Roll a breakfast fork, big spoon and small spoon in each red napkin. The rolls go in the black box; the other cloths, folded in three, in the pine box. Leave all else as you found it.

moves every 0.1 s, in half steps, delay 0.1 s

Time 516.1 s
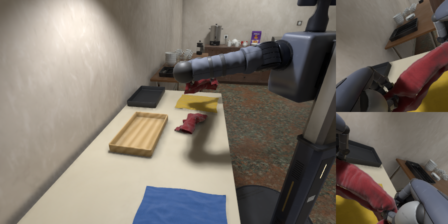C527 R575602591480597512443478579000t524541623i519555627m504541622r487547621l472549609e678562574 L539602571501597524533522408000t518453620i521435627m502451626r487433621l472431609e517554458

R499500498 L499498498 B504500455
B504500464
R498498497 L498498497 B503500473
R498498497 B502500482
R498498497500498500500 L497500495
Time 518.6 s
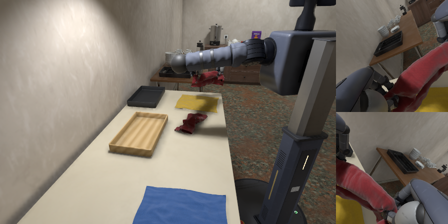C527 R591602617482597515455478586000t524541623i519555627m504541622r487547621l472549609e693562585 L552602603505597523519522404000t518453620i521435627m502451626r487433621l472431609e514554498

B502500500
B502500500
B508500500
B520500500
B534500500
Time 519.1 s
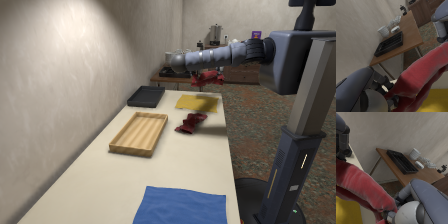C527 R591601619482597516455478586000t524541623i519555627m504541622r487547621l472549609e692563587 L552601605505597524519523404000t518453620i521435627m502451626r487433621l472431609e514554500

B545500501
B554500501
B560500501
B564500500
B564500500
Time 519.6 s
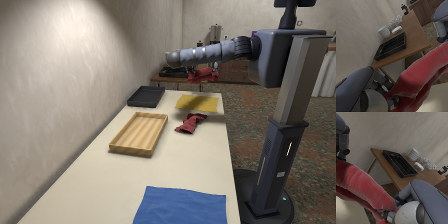C527 R585602646482597515455478586000t524541623i519555627m504541622r487547621l472549609e687563611 L546602632505597524519522404000t518453620i521435627m502451626r487433621l472431609e509554523

B561500500
B554500501
B545500500
B534500500
B521500500
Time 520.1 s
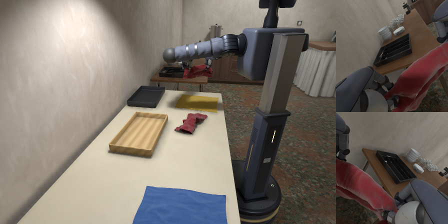C527 R579603675482597515455478586000t524541623i519555627m504541622r487547621l472549609e681562641 L540603661505597523519522404000t518453620i521435627m502451626r487433621l472431609e502554553

B509500501
B501500502
B499500504
B500500506
B501500509
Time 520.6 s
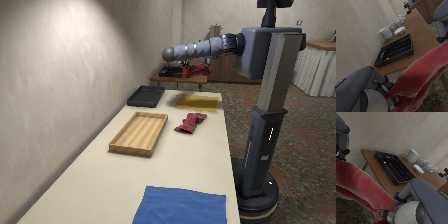C527 R577602677482597515454478586000t524541623i519555627m504541622r487547621l472549609e679562647 L539602662504597524520522405000t518453620i521435627m502451626r487433621l472431609e501554558

B501500511
B502500514
B502500515
B502500516
B501500517
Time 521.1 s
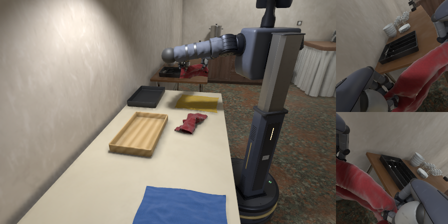C527 R570602675481597514450478584000t524541623i519555627m504541622r487547621l472549609e674562649 L533602658503597524524522406000t518453620i521435627m502451626r487433621l472431609e500554552

B501500518
B502500517
B502500516
B502500515
B501500514
